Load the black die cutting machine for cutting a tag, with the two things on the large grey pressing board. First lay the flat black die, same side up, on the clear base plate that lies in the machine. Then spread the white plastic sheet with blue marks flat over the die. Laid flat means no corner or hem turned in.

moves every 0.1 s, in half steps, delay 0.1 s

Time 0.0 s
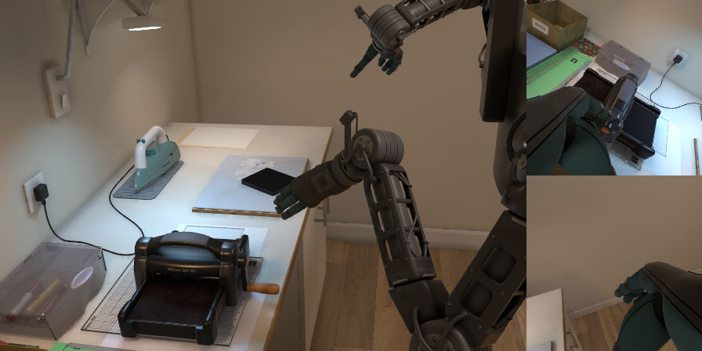C525 R563604634457577547574501567096t515488623i521606624m504606625r487607622e641556636 L513637525488559580589471535096t515512623i521394624m504394625r487393622e563662431

hold
B500497503
B500491510
B500481520
B500471530
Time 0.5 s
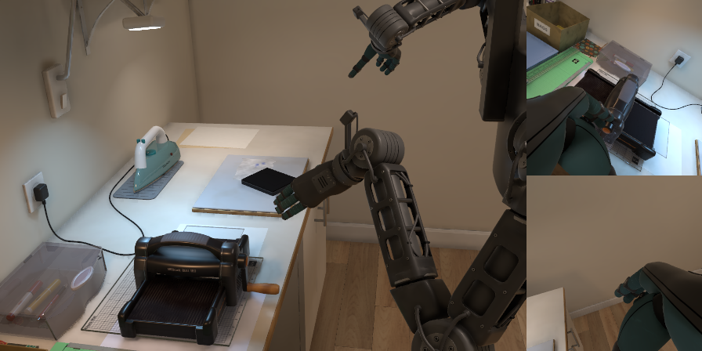C525 R561604634456577546573501568096t515488623i521606624m504606625r487607622e640556637 L513637525487560579588471536096t515512623i521394624m504394625r487393622e564662431

B499461540
B498452549
B496444557
B493438563
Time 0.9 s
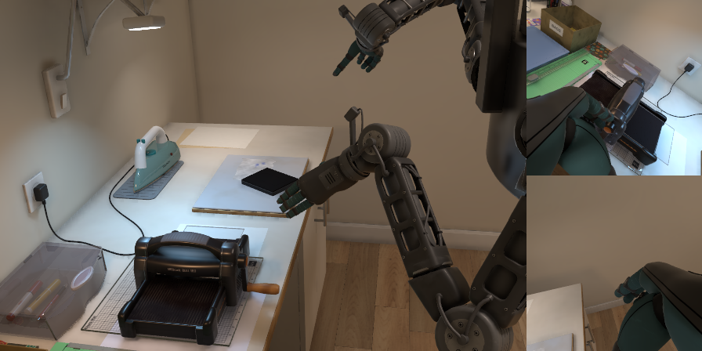C525 R549604642451578540565501576096t515488623i521606624m504606625r487607622e629556652 L514637528478560577584471546096t515512623i521394624m504394625r487393622e575662440

B489434567
B486431571
B483429573
B479429573
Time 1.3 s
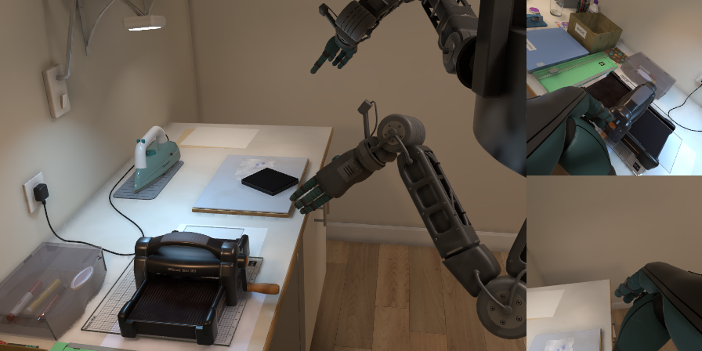C525 R533604652445578531549501587096t515488623i521606624m504606625r487607622e609556676 L521637533464559572573471562096t515512623i521394624m504394625r487393622e596662457

B475432571
B472437569
B472443565
B473449559
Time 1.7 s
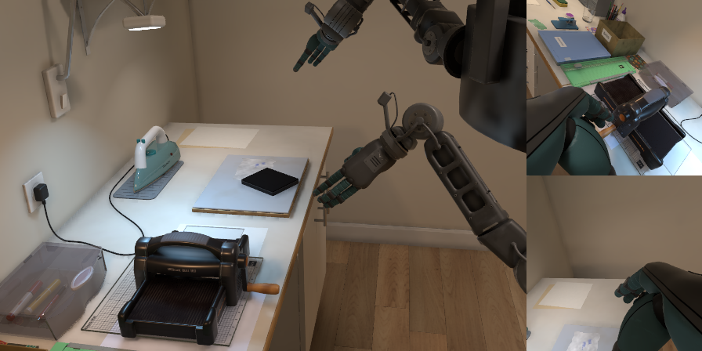C525 R520604659440578519531501595096t515488623i521606624m504606625r487607622e589556697 L532637539450559563559470575096t515512623i521394624m504394625r487393622e620662480

B474457552
B476465543
B481473534
B486481524
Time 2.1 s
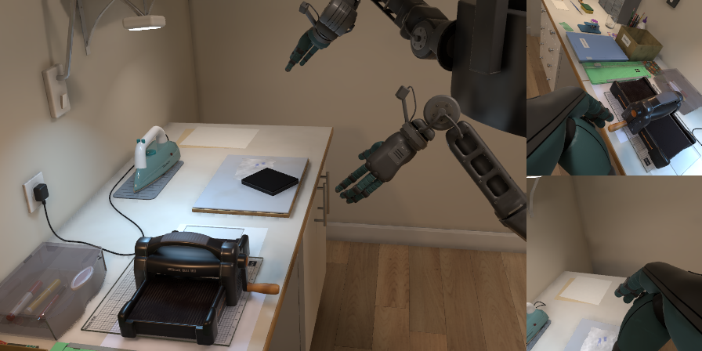C525 R513604660438578510517501599096t515488623i521606624m504606625r487607622e574556709 L542637544442559555548470582096t515512623i521394624m504394625r487393622e638662499

B492490514
hold
hold
hold
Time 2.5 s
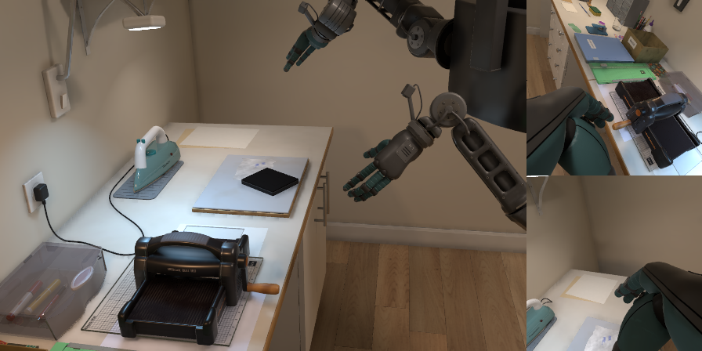C525 R512604660437577508514501599096t515488623i521606624m504606625r487607622e570556713 L544637545440559553545471584096t515512623i521394624m504394625r487393622e643662506

hold
hold
hold
hold
Rt500497499i500504498m500501499
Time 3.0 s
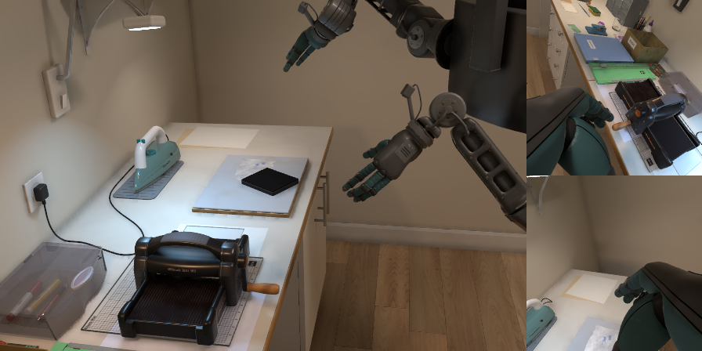C525 R512604660437577508514501599096t515488623i521606624m504606625r487607622e570556712 L544637545440559553545471584096t515512623i521394624m504394625r487393622e643662505

Rt499490495i500512494m500508496r500504498
Rt499483490i500517490m500516490r500508495
Rt501481486i500521484m500517488r500517488
Rt502486488i500516487m500515488r500519486
Rt501492493i500509491m500510492
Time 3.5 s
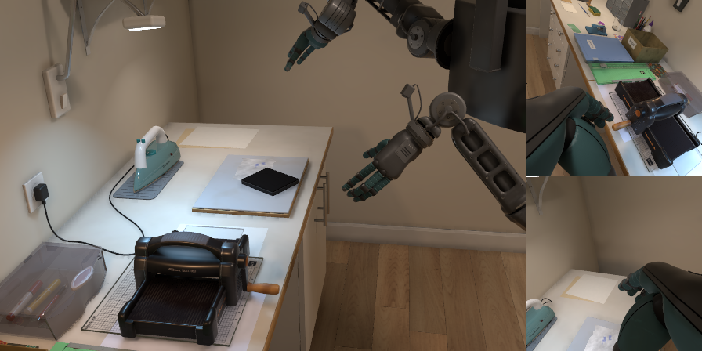C525 R512604660437577508514501599096t514472614i521621617m504620616r487615616e570556712 L544637545440559553545471584096t515512623i521394624m504394625r487393622e643662506

Rt499497497i500504496r500508494
hold
Rt500499499
R500504500498500498500i500500499
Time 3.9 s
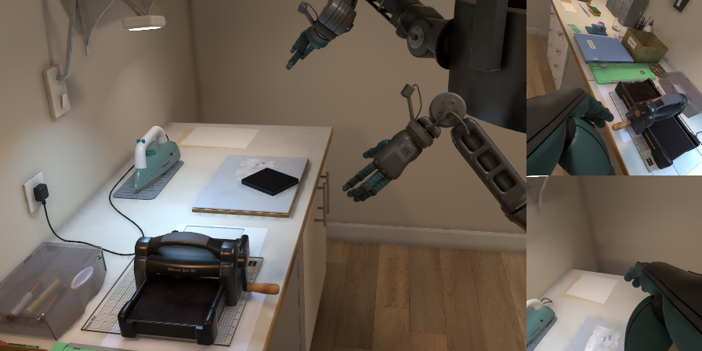C525 R512604660437577508514501599096t515464607i521629608m504630609r487630605e570556712 L544637545440559553545471584096t515512623i521394624m504394625r487393622e643662506

R500514500496504496500e498500500
R502528500489508491500e498500498
R504544500483514486500e496500498
R508558499474520480500e498504500
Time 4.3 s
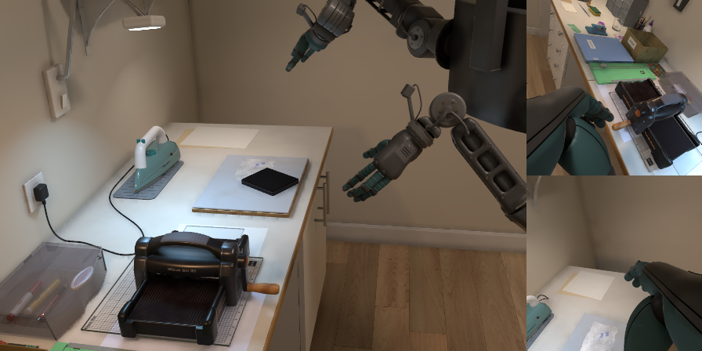C525 R512606660439579507515503599096t515463606i521629607m504630608r487631605e570556712 L544637545440559553545471584096t515512623i521394624m504394625r487393622e643662506

R514572499468528477500e496506500
R520580496463538473500e494506501
R527586491459548472500e494506501
R533590485455558470500e494508501
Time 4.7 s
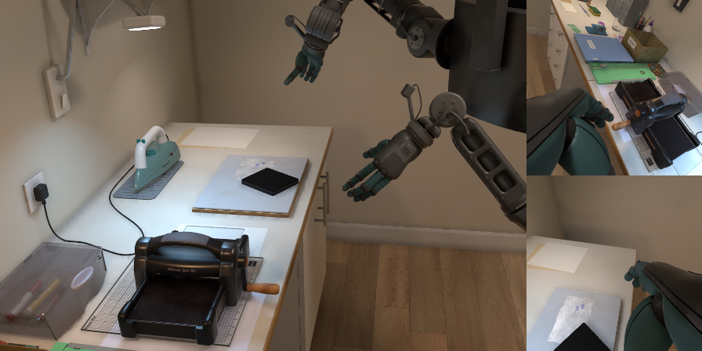C525 R515621659453588499536520591096t515463606i521630607m504630608r487631605e569557712 L544637545440559553545471584096t515512623i521394624m504394625r487393622e643662506

R536588480453568468500e494510501
R534582477455580466500e494510503
R530576473457592466500e494510501
R521568470461602466500e494510501
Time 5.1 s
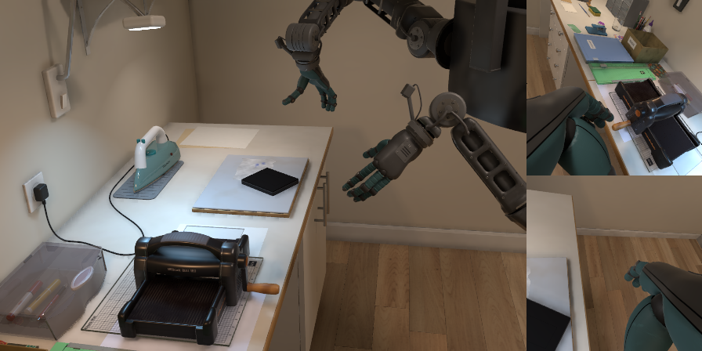C525 R522639655469594487577533555096t515463606i521630607m504630608r487631605e568559712 L544637545440559553545471584096t515512623i521394624m504394625r487393622e643662506

R509560471466610465500e494510501
R492554477472616464500e494510501
R474550484478620464500e494510501
R458548498485622465500e496510502
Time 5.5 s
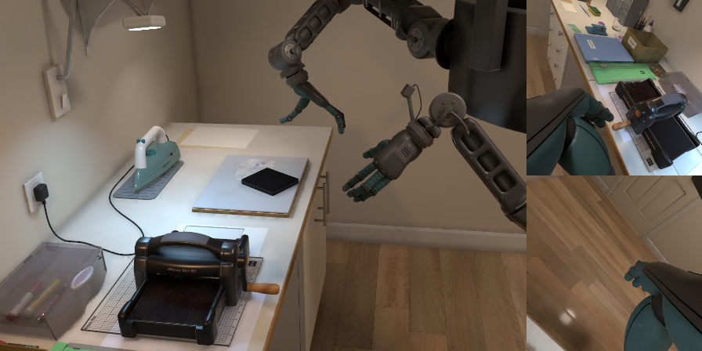C525 R524651650480596482598519489096t515463606i521630607m504630608r487631605e566561712 L544637545440559553545471584096t515512623i521394624m504394625r487393622e643662506

R443548516489624467500e496512502
R433548535495622468500e500508504
R431550551497616468500e498508502
R432550565499610470500e498508502
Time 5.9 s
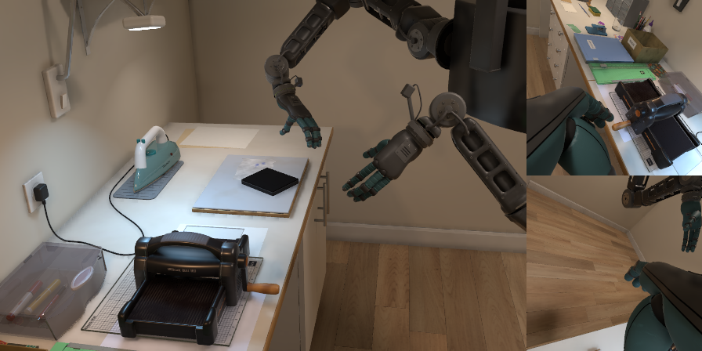C525 R514662652491599486546492412096t515463606i521630607m504630608r487631605e566563713 L544637545440559553545471584096t515512623i521394624m504394625r487393622e643662506

R435548579501602474500e500506502
R442544586504594478500e500504502
R452540587504582482500e500504502
R462532580505570485500e500502502
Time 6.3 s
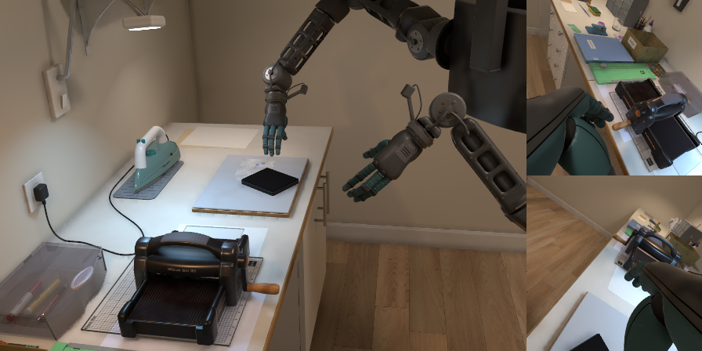C525 R502670665501599488481488402096t515463606i521630607m504630608r487631605e565565713 L544637545440559553545471584096t515512623i521394624m504394625r487393622e643662506

R471526571503558490500e502502502
R480520558503544494500
R488514541504530496500
R492506523502516498500
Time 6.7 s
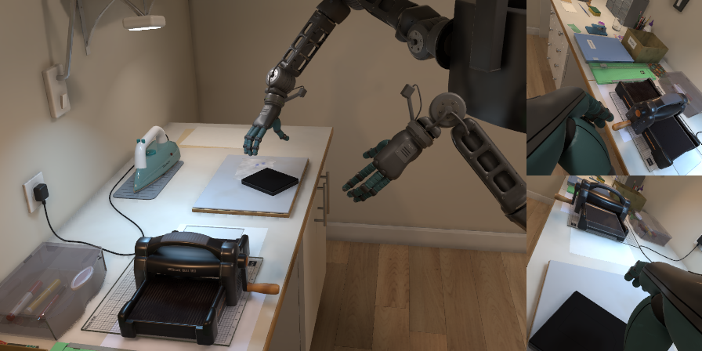C525 R495677681505599488437494422096t515463606i521630607m504630608r487631605e565566714 L544637545440559553545471584096t515512623i521394624m504394625r487393622e643662506

hold
hold
R500500500500500500500
R500500500
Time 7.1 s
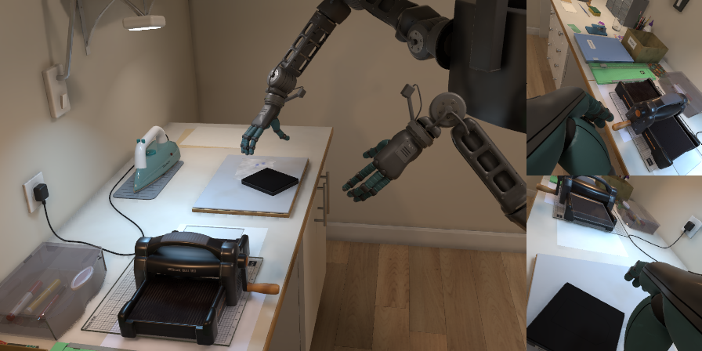C525 R494678685506599488430496429096t515463606i521630607m504630608r487631605e565566714 L544637545440559553545471584096t515512623i521394624m504394625r487393622e643662506

hold
R501506494 L499506490498498498500
R499514486 L498516478493498495500
R497528472 L496528458489496491500
R496542460 L496536442485494487500
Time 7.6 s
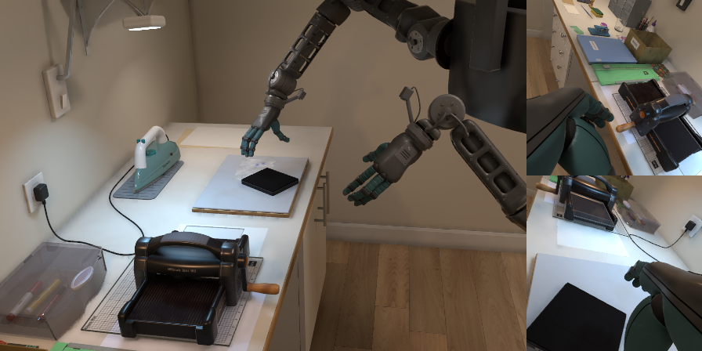C525 R494679684506599488429496429096t515463606i521630607m504630608r487631605e565567714 L544639543440561552544471585096t515512623i521394624m504394625r487393622e644662505

R495556450 L499542430483492486500
R495566446502500500500t500502502i500498502m500497502r500497502 L501544424482490484500
R496566458t500505505i500495505m500495505r500494505 L503542423482490484500e515484464
R498556478m500495504 L503538425482492484500
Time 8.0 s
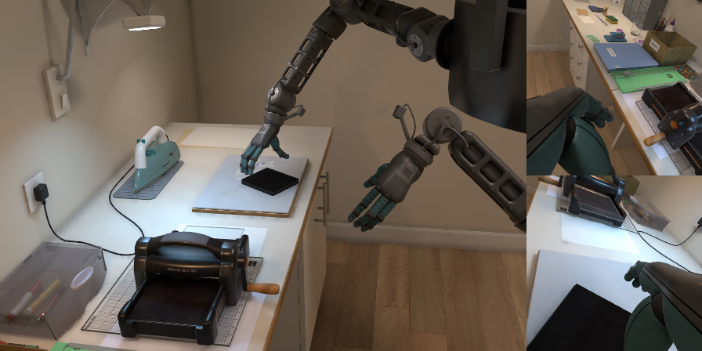C525 R493690675506599488430496429096t515464607i521629607m504630609r487630605e561576714 L544647530444572541537477590096t515512623i521394624m504394625r487393622e647660499

R497542494t500504503i500495504m500495504r500495504 L506530435485492485500
R500530498t500503502i500495504m500494504r500495504 L505522451489494489500
R498516500t500503502i500495504m500495504r500495504 L503512472493496495500
R500506500t500503502i500495504m500495504r500495504
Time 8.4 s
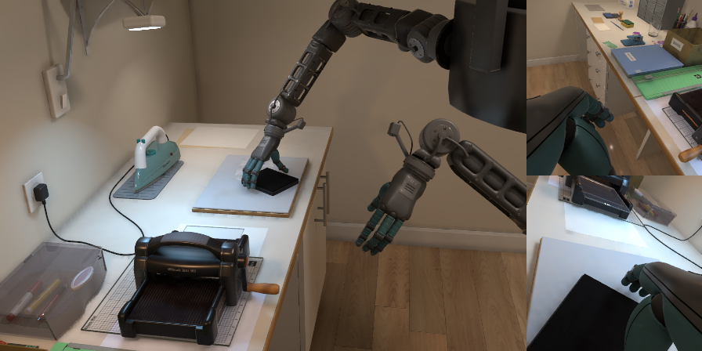C525 R492700672506599489430496429096t515470612i521622614m504622615r487622612e561586715 L545654515451581530530484594096t515512623i521394624m504394625r487393622e649658494

Rt500503502i500495504m500495504r500495504
Rt500503502i500494504m500495504r500495504
Rt499501501i500494504m500495504r500494504
Rt499496498i500494504m500494503r500493504 L500500500
